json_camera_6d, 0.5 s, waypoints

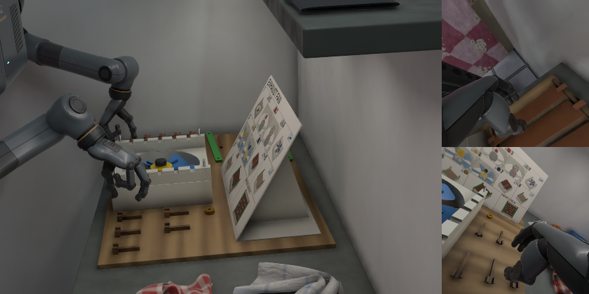R -212 103 1495, 6 94 34, 98 1 -21, 45, tips 17 16 123, 26 77 125, 6 77 124, -13 41 66. L -291 -25 1992, 43 83 36, 90 -43 -9, 44, tips 17 -17 123, 26 -77 125, 6 -77 124, -13 -40 66. Base. Camera 741, -5 -93 -36
{"right": {"position": [-0.212, 0.103, 1.495], "rotation": [0.203, -0.351, 0.914, 0.977, 0.011, -0.213], "gripper": 0.045, "thumb": [0.017, 0.016, 0.123], "index": [0.026, 0.077, 0.125], "middle": [0.006, 0.077, 0.124], "ring": [-0.013, 0.041, 0.066]}, "left": {"position": [-0.291, -0.025, 1.992], "rotation": [-0.081, -0.358, 0.930, 0.900, -0.427, -0.087], "gripper": 0.044, "thumb": [0.017, -0.017, 0.123], "index": [0.026, -0.077, 0.125], "middle": [0.006, -0.077, 0.124], "ring": [-0.013, -0.040, 0.066]}, "base": [0.000, 0.000, 0.000]}

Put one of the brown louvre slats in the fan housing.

{"right": {"position": [-0.212, 0.103, 1.495], "rotation": [0.203, -0.351, 0.914, 0.977, 0.011, -0.213], "gripper": 0.045, "thumb": [0.017, 0.016, 0.123], "index": [0.027, 0.078, 0.124], "middle": [0.006, 0.077, 0.124], "ring": [-0.013, 0.041, 0.066]}, "left": {"position": [-0.274, 0.003, 2.001], "rotation": [-0.098, -0.350, 0.932, 0.890, -0.449, -0.075], "gripper": 0.044, "thumb": [0.017, -0.017, 0.123], "index": [0.026, -0.077, 0.124], "middle": [0.006, -0.077, 0.124], "ring": [-0.013, -0.041, 0.067]}, "base": [0.000, 0.000, 0.000]}
